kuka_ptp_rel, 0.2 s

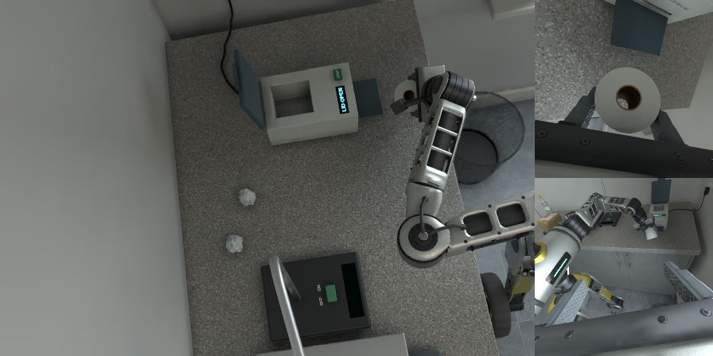R joints 92 40 -47 88 -40 91 -40, 376 -85 1306, -29 83 -48, 94 34 2, 110. L joints 115 101 -114 127 -114 75 117, 369 440 985, 42 16 -90, 91 -7 41, 66. Torso joints 429. Camera -197 686 2277, 32 7 -95, -13 -98 -12

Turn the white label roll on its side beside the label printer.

R: PTP_REL {A1 -0.05, A2 0.04, A3 0.01, A4 0.02, A5 0.00, A6 0.00, A7 -0.04}
L: PTP_REL {A1 0.36, A2 5.55, A3 1.24, A4 -0.10, A5 4.01, A6 -2.29, A7 0.54}
L: GRIP(56.3)
